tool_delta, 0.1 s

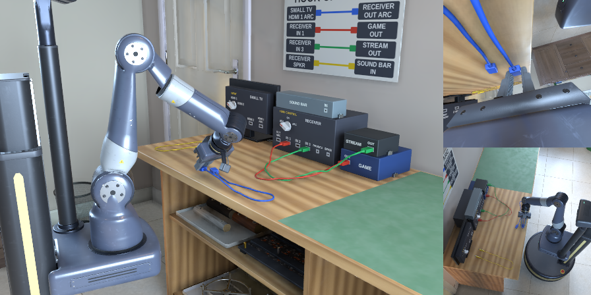R -70 441 1358, -44 69 58, -79 0 -61, 20. Base. Camera 478, 0 27 96, 100 1 0

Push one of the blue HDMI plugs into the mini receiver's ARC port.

R472484481509500509480 B500500500
